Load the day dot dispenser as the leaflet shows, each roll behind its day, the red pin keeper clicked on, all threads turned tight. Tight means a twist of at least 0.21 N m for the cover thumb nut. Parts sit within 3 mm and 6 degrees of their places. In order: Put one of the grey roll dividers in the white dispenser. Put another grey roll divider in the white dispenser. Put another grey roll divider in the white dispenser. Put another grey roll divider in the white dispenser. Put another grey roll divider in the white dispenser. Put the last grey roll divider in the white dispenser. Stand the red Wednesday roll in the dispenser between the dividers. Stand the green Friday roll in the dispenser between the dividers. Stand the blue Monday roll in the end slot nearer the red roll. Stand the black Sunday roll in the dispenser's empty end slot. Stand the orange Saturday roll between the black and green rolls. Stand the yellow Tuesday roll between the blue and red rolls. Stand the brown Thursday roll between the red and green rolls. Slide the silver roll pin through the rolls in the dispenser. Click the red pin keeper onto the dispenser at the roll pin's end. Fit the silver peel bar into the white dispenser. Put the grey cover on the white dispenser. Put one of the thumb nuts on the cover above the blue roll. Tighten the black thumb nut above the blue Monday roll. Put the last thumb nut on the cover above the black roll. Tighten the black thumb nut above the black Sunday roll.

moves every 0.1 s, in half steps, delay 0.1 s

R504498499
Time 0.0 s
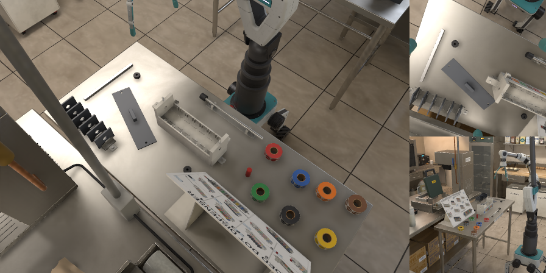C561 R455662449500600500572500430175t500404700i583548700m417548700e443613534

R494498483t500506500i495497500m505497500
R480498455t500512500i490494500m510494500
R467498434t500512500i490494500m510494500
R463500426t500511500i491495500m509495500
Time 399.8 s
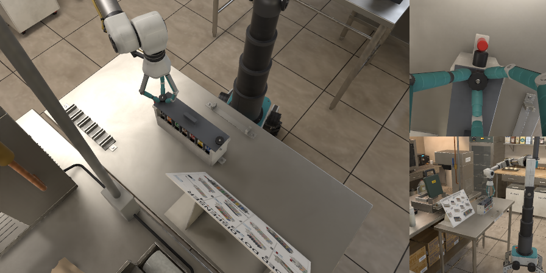C561 R466715407500600500587500549022t500483698i515508698m484508699e418622479

R503496503500528502500
R503496503500552502500
R505496503500550500500m524486489
hold
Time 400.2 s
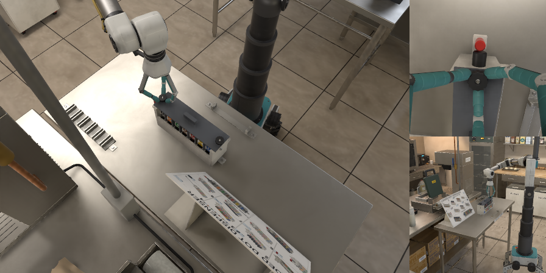C561 R466715407500600500595500532022t500483698i515508698m485510699e419623479

hold
hold
Ri477491491m523485489
R503496503500504502500
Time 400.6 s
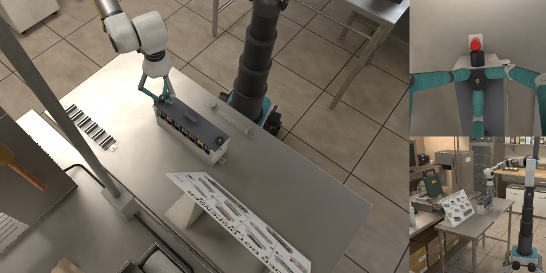C561 R466715407500600500597500525022t500483698i515508698m485509699e419623480

R503496503500528502500e498496502
R505496503500552500500
R504496501500548500500
Rt500512497i482492494m521488492
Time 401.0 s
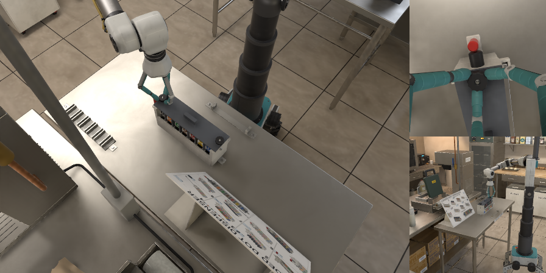C561 R466715407500600500600500507022t500483698i514509698m484508699e419623480

Rt500514496i480491492m524487490
Rt500509497i486494495m518491493
Rt500509497
R502496502500506500500
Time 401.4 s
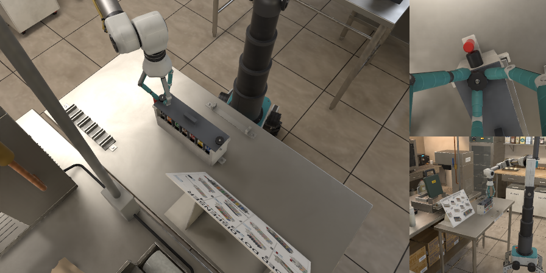C561 R466715407500600500600500500022t500483698i514509698m484508699e419623479

R502496502500530500500
R503496503500552500500
R503496503500548500500
hold
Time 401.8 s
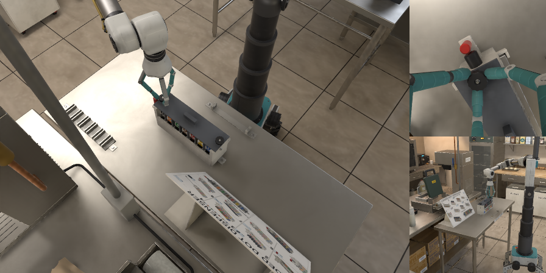C561 R466715407500600500597500478022t500483698i514508698m484509699e419624480

Rt500511497i484493494m520488492
Rt500513496i481491493m522487491
Rt500515495i479490491m525485489
R502496502500504502500
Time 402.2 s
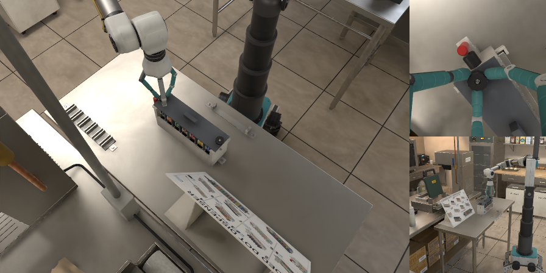C561 R466715407500600500596500474022t500483698i514508698m484508699e419624480

R502496502500528502500
R502496502500552500500e498496502
R502496502500548500500t500512496i483492493m521488491
Rt500509497i487494495m517490493
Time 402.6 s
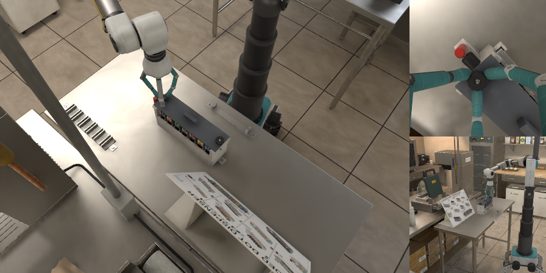C561 R466715407500600500588500453022t500483698i514508698m484508699e419624480

Rt500509498
Ri485494495
hold
Rt500507498i489495496m513493495
Rt500502499i496498499m505498499
Rt500499500i501500500m499500500
Rt500499500i501501500m499500500
Rt500498500i501501500m499500500
Rt500498500i502501500m499501500
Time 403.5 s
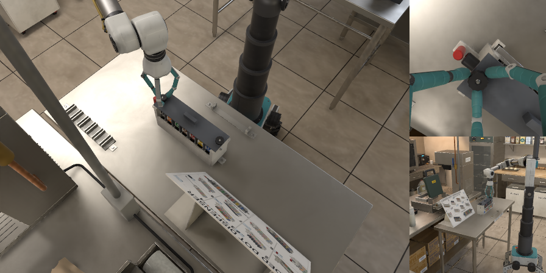C561 R466714407500600500587500450028t500480698i517510699m481510699e419623480

Rt500498500m499501500
Rt500499500
Rt500499500i502501500m499501500
Rt500498501m499501500
Rt500497501i502502501m499502500
hold
Rm499501500
Rt500499500
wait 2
R502498502500456500500
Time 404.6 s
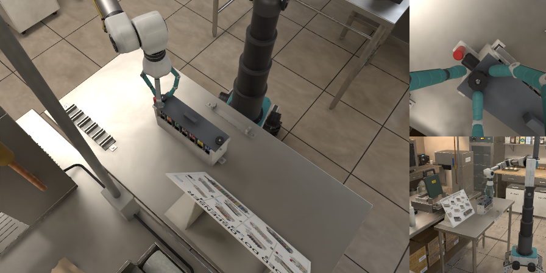C561 R466714407500600500587500450036t500476699i521512700m479512699e419623480

R502498502500410500500
R502496502500378500500
R504496501500370500500
R504498501500368500500
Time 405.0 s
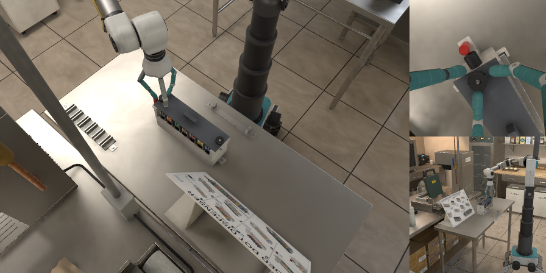C561 R466714407500600500600500499036t500476699i521512700m479512699e419623479

R504498501500366500500e496486501
R502498502500366500500
R502496502500374500500
R502498502500412500500
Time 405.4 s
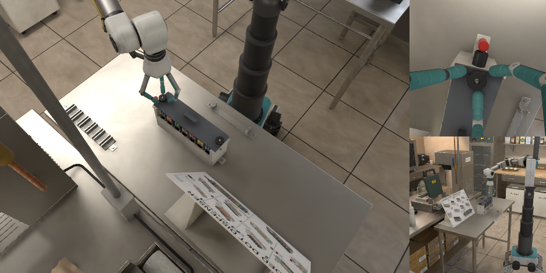C561 R466714407500600500570500572036t500476699i521512700m479512699e418621479

R502498502498454500500
R502498502
hold
hold
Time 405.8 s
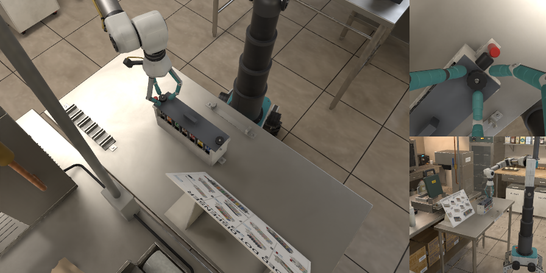C561 R466714407500600500546500589036t500476699i521512700m479512699e418620479

Rt500502500i497498500m502499500
Rt500508500i492495500m507496500
Rt500511500i490494500m510494500
Rt500510500i495497500m509495500
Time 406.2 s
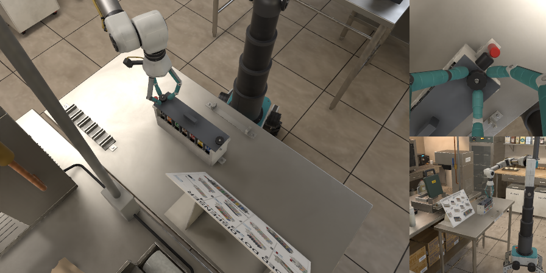C561 R466714407500600500546500589025t500481700i515509700m484509700e418620479

Rt500503499i495497498m504498498
Rt500510495i485491493m514492493
Rt500517493i476486489m522487490
Rt500514495i482489492m517490493
hold
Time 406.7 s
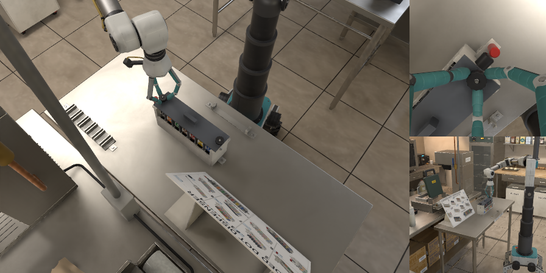C561 R466714407500600500546500589022t500482699i514509699m485508699e418620479

Ri484488493
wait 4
R504496501500504500500
R504496501500530500500
R504496501500556500500
R502496502500552500500
hold
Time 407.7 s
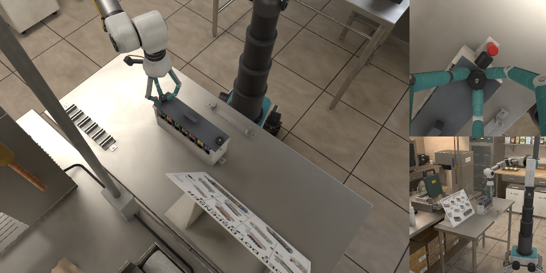C561 R466714407500600500563500578022t500482699i514508699m485509699e418621479

hold
hold
hold
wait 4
R502496502500518500500
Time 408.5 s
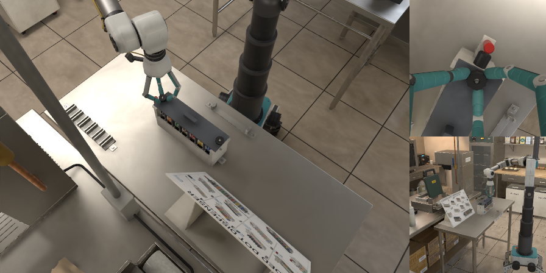C561 R466714407500600500568500573022t500482699i514508699m485509699e418621479

R502496502500532500500e498494502
R502496502500530500500
hold
R502496502500506502500t500516495i481487492m518487493
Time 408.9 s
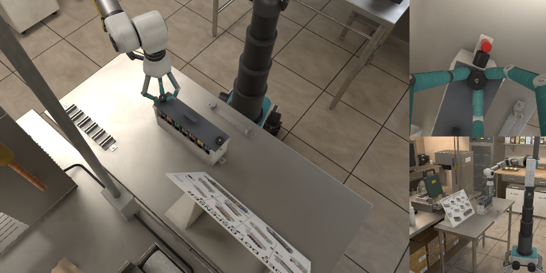C561 R466714407500600500578500562022t500482699i514508699m485509699e418621479

Rt500517494i480486491m519487492
Rt500518494i479485490m521486491
R502496502500500500500t500520493i476484489m523485490
R500496502500504500500
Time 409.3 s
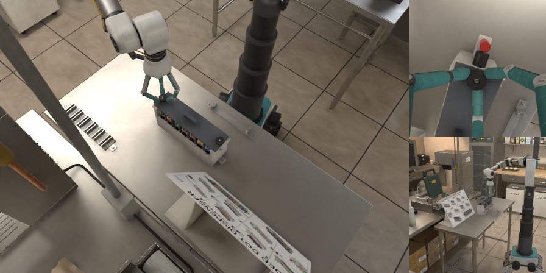C561 R466714407500600500579500561022t500482699i514508699m485509699e418621479

R500496502500518500500
R502496502500532500500i477483489
R502496502500528500500
hold
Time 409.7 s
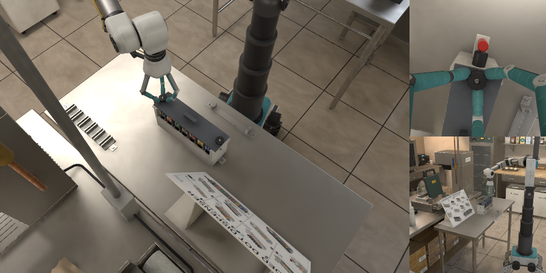C561 R466714407500600500586500550022t500482699i514508699m485509699e418621479

hold
hold
R500496502500518500500
R500496502500534500500
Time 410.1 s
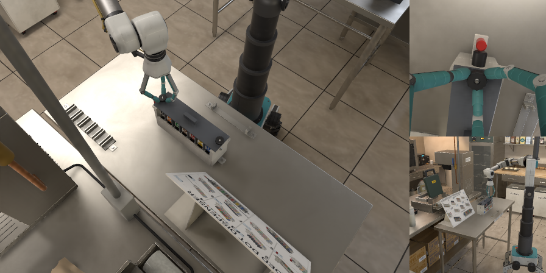C561 R466714407500600500589500547022t500482699i514508699m485509699e418621479

R500496502500532500500
hold
hold
hold
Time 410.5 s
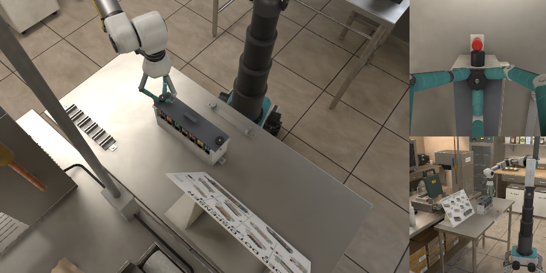C561 R466715407501600500594499534022t500482699i514508699m485509699e418622479

hold
R502496502498518502500
R502496502498532502500
R502496502500530502500
hold
